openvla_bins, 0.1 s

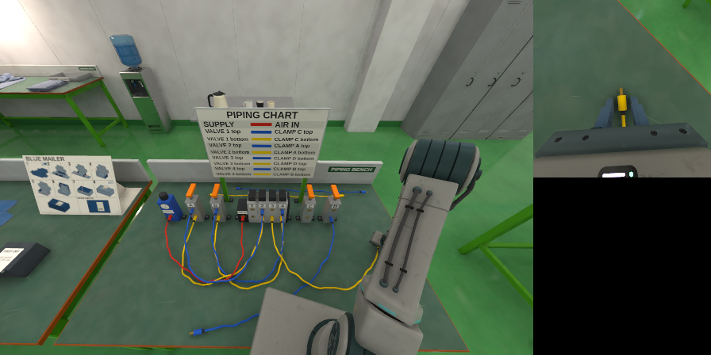R 494 301 774, 25 43 87, 80 41 -44, 29. Base. Camera 764, 0 -73 -68

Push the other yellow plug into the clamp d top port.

128 128 128 128 128 128 1 128 128 128
